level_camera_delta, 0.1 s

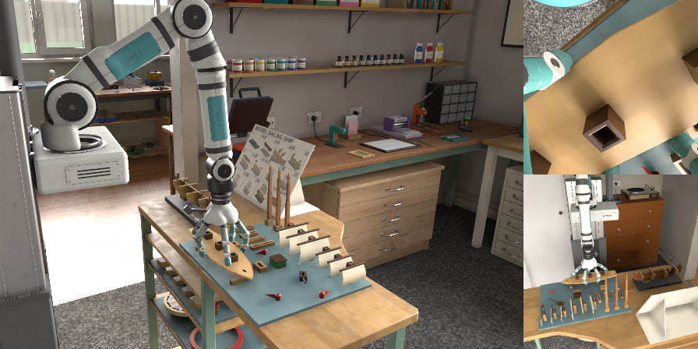R -109 649 1265, 0 100 0, 86 0 52, 104, tips 0 -60 146, 112 -37 129, 35 49 146, -35 49 146, -114 -37 128. Base. Camera 703, 0 31 95, 100 -2 0

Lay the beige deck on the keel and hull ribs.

R482476555500500500485t500514499i500500500m497491499r504490499l500500500 B500500500
